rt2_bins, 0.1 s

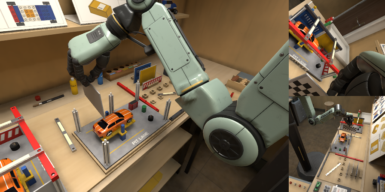R 467 -280 1044, 25 -32 -92, 86 51 5, 0, tips 19 48 148, 31 64 150, 8 63 150, -13 52 68. Base. Camera 326 148 1292, -6 -82 -57, -100 2 8

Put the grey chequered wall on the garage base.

0 124 140 130 127 127 141 254 128 128 128 128 128 128 128 128 128 128 128 128 128 128 128
